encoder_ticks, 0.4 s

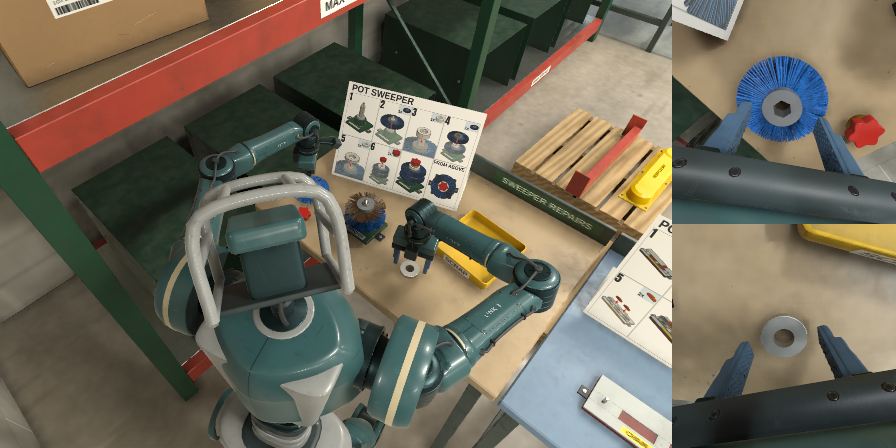R joints 89 35 -100 101 -92 80 -114, 450 -128 32, -1 0 -100, 0 -100 0, 72. L joints 88 27 -95 50 -88 85 132, 617 256 56, 0 0 -100, -95 -32 0, 70. Torso joints 405. Base. Camera -258 -232 1064, 57 26 -78, 40 -92 -2
3064,2447,910,3198,1001,2958,755,72,3054,2358,970,2618,1052,3017,3547,70,405,0,0,2048

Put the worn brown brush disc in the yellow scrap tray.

3153,2435,979,3185,1097,3062,749,72,3053,2358,970,2618,1052,3017,3546,70,405,0,0,2048
